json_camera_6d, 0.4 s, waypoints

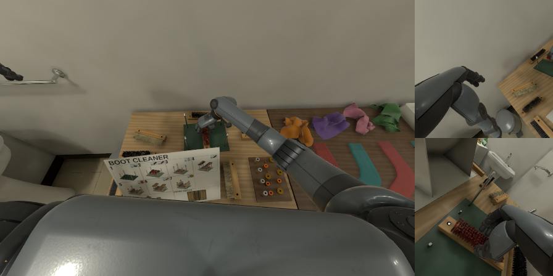R -12 -32 799, -1 50 86, -99 10 -7, 30, tips 17 22 124, 25 68 125, 6 68 125, -14 43 56. L -488 -103 316, 0 50 87, -7 86 -50, 96, tips 17 13 122, 29 -106 123, 6 -107 125, -13 -40 67. Base. Head 4 60. Camera 740, 0 -50 -87
{"right": {"position": [-0.012, -0.032, 0.799], "rotation": [0.120, 0.859, -0.498, -0.993, 0.098, -0.070], "gripper": 0.030, "thumb": [0.017, 0.022, 0.124], "index": [0.025, 0.068, 0.125], "middle": [0.006, 0.068, 0.125], "ring": [-0.014, 0.043, 0.056]}, "left": {"position": [-0.488, -0.103, 0.316], "rotation": [0.998, 0.060, -0.035, -0.070, 0.864, -0.499], "gripper": 0.096, "thumb": [0.017, 0.013, 0.122], "index": [0.029, -0.106, 0.123], "middle": [0.006, -0.107, 0.125], "ring": [-0.013, -0.040, 0.067]}, "base": [0.000, 0.000, 0.000], "head": [0.070, 1.048]}

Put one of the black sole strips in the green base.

{"right": {"position": [0.006, -0.062, 0.727], "rotation": [0.000, 0.814, -0.581, -1.000, -0.010, -0.014], "gripper": 0.050, "thumb": [0.017, 0.014, 0.124], "index": [0.026, 0.079, 0.125], "middle": [0.006, 0.079, 0.125], "ring": [-0.013, 0.041, 0.065]}, "left": {"position": [-0.488, -0.103, 0.316], "rotation": [0.998, 0.060, -0.035, -0.070, 0.864, -0.498], "gripper": 0.096, "thumb": [0.017, 0.013, 0.122], "index": [0.029, -0.106, 0.123], "middle": [0.006, -0.107, 0.125], "ring": [-0.013, -0.040, 0.067]}, "base": [0.000, 0.000, 0.000], "head": [0.070, 1.048]}
